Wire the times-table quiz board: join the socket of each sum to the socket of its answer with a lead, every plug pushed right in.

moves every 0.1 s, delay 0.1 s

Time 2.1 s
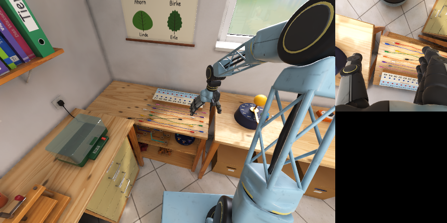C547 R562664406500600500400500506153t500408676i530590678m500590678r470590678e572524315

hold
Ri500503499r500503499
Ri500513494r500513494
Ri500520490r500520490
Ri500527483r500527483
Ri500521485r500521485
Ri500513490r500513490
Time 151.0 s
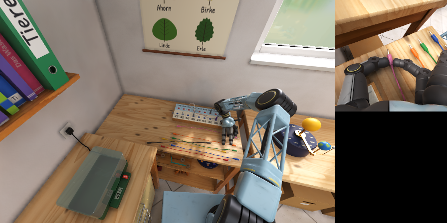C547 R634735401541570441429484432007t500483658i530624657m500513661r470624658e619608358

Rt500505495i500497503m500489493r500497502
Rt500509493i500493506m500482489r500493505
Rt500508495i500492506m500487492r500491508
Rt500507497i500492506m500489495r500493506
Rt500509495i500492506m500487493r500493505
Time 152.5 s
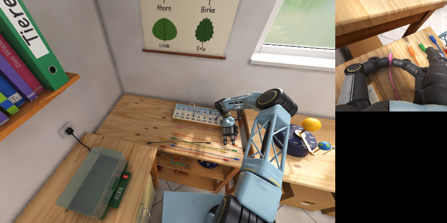C547 R634733401540570441429483432004t500484659i530597676m500511660r470606671e619607358

R493456504511495505500t500513492i500498501m500482489r500502499
R485454508515494508500t500512493m500484491
R477459514518493511500t500513492i500499500m500482489r500503498
R471467518520493514500t500514491m500480488e516458463
R467476521520493516500t500516490m500477486e519470464
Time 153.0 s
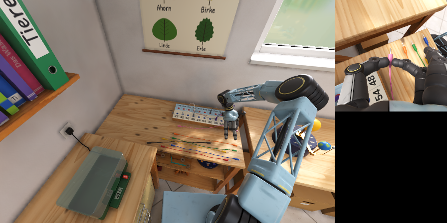C547 R628713406538584461437493423004t500484659i530594677m500511660r470606671e623582345

R465485522520494518500t500516489m500477484
R465491523520495520500i500501500r500499500
R465496523520497521500m500477484
R466498523519499523500r500498501
R466500523519500524500r500495503
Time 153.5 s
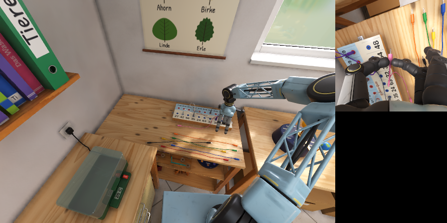C547 R609705418512599497445504416004t500484659i530595677m500511660r470606671e633572329

R468502523518502525500
R468504523518503525500
R470505524517504525500
R472507524515505525500
R475509523512506524500e531560486
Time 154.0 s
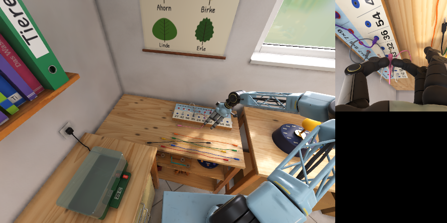C547 R591706431473592528440506420004t500484659i530595677m500511660r470601674e650587318

R480513523510507523500e525563490
R484516522509508520500e521566491
R491519519506507515500e515560494
R497518514504504510500e508543497
R500512509502502505500t500515490m500478486r500499500e504525498
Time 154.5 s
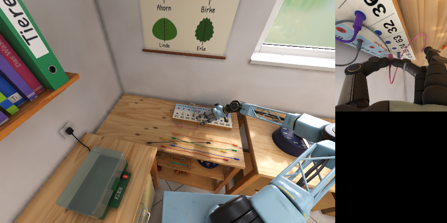C547 R581712442448572546430496428004t500484659i530595677m500511660r470601674e661616314

Rt500514491i500499500m500480488
Rt500511493i500497501m500485491r500497501
Rt500509494m500488493r500496502
Ri500500499r500496502
Ri500501499
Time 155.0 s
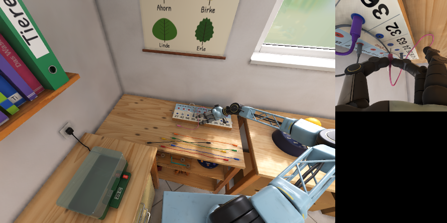C547 R581715445446569548429494429004t500484659i530592677m500511660r470598675e662622313

hold
hold
R498501493
R496501488
R497502490
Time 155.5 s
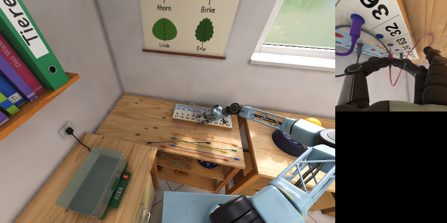C547 R581715444446569548429494429004t500484659i530593676m500511660r470596676e662622313

R499503496
R500505500
R500505501
R501504503
R503502506
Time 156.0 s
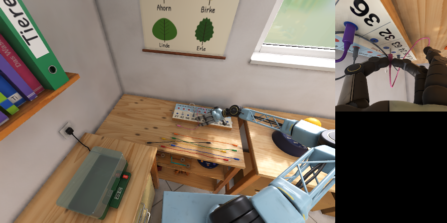C547 R580717442446569548429494429004t500484659i530593676m500511660r470596676e662622312

R503500508
R502500507
R501499505
R500499502
hold
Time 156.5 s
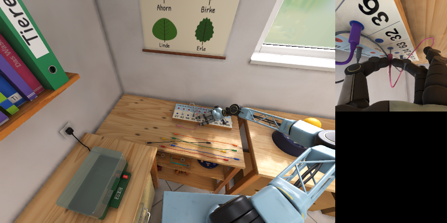C547 R582717445446569548429494429004t500484659i530593676m500511660r470596676e662624313

hold
hold
hold
hold
R500500500501500500500
R500499500502498499500
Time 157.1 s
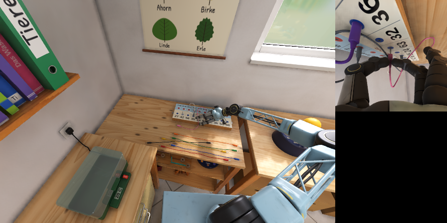C547 R581717445446569548429494429004t500484659i530593676m500511660r470596676e662624314

R500499499503497499500
R500499499503497499500
R500500499502498499500
R500501500
R500502500
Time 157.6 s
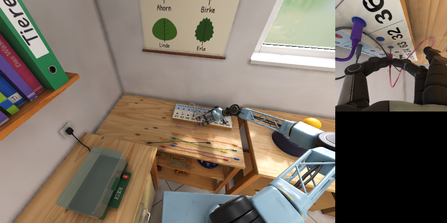C547 R581717445445568549432498427004t500484659i530593676m500511660r470596676e663626312

R500503500
R500503500
R500503500
R500503500
R500503500
